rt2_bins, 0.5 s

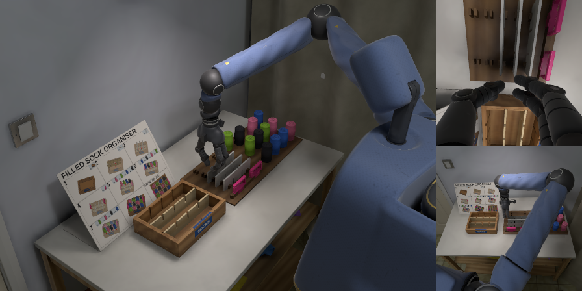R 765 -61 902, -2 0 -100, -98 -22 2, 16, tips 0 -20 177, 15 18 178, -15 18 178. Base. Camera -331 873 1960, 62 -55 -56, -66 -75 0

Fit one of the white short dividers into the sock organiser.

0 160 66 111 129 127 129 228 128 128 128 128 128 128 128 128 128 128 128 128
